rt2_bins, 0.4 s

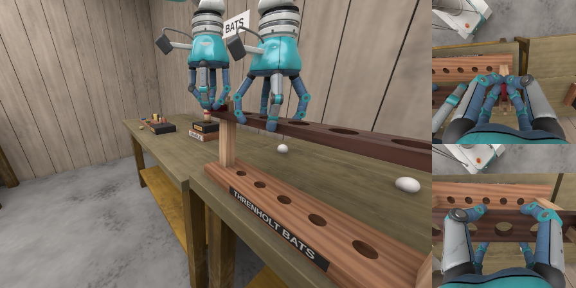R 470 -5 175, 1 1 -100, 100 8 1, 80, tips 0 -45 123, 44 0 122, 0 49 123, -47 0 123. L 509 119 196, 2 0 -100, -1 100 0, 8, tips 0 9 122, 9 0 121, 0 -13 122, -12 0 123. Base. Head 13 20. Camera 167 21 231, 91 22 -34, 23 -97 0

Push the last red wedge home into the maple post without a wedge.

0 128 128 128 128 128 126 123 128 128 128 128 128 128 128 128 128 128 128 128 135 122 128 128 128 128 255 128 128 128 128 128 128 128 128 128 128 128 128 128 128 128 128 128
